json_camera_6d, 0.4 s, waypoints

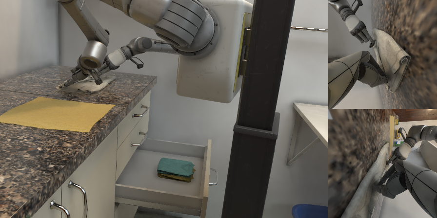R -301 -159 1492, -83 47 29, -19 24 -95, 0, tips 17 42 133, 21 57 135, 7 49 68, -11 46 60. L -380 -104 1315, -82 48 31, -20 27 -94, 0, tips 17 -42 135, 18 -56 136, 7 -49 68, -11 -47 60. Base. Camera 742, 8 -96 -28
{"right": {"position": [-0.301, -0.159, 1.492], "rotation": [0.518, 0.848, 0.115, -0.189, 0.245, -0.951], "gripper": 0.000, "thumb": [0.017, 0.042, 0.133], "index": [0.021, 0.057, 0.135], "middle": [0.007, 0.049, 0.068], "ring": [-0.011, 0.046, 0.060]}, "left": {"position": [-0.380, -0.104, 1.315], "rotation": [0.541, 0.832, 0.120, -0.203, 0.268, -0.942], "gripper": 0.000, "thumb": [0.017, -0.042, 0.135], "index": [0.018, -0.056, 0.136], "middle": [0.007, -0.049, 0.068], "ring": [-0.011, -0.047, 0.060]}, "base": [0.000, 0.000, 0.000]}

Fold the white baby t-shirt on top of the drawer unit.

{"right": {"position": [-0.301, -0.157, 1.492], "rotation": [0.506, 0.854, 0.120, -0.189, 0.246, -0.951], "gripper": 0.000, "thumb": [0.019, 0.064, 0.125], "index": [0.022, 0.037, 0.126], "middle": [0.007, 0.048, 0.068], "ring": [-0.011, 0.046, 0.060]}, "left": {"position": [-0.380, -0.104, 1.315], "rotation": [0.541, 0.832, 0.120, -0.203, 0.268, -0.942], "gripper": 0.000, "thumb": [0.020, -0.063, 0.128], "index": [0.022, -0.036, 0.128], "middle": [0.007, -0.048, 0.068], "ring": [-0.011, -0.046, 0.060]}, "base": [0.000, 0.000, 0.000]}
